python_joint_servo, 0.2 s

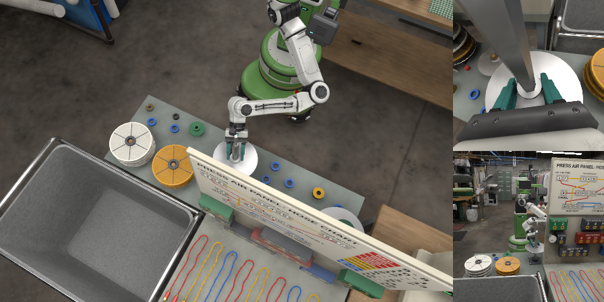R joints -57 63 86 113 -16 -86 111, 905 54 170, 73 29 -62, 37 -93 0, 49. Torso joints 384. Base. Camera 1382 263 1548, -33 -17 -93, -44 90 -1
arm.servo_j([-0.997, 1.092, 1.508, 1.968, -0.282, -1.495, 1.929])
arm.gripper.move(0.049)
torso.move(0.384)
base.move(0.000, 0.000, 0.000)

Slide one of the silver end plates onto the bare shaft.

arm.servo_j([-1.012, 1.027, 1.596, 1.903, -0.190, -1.406, 1.897])
arm.gripper.move(0.039)
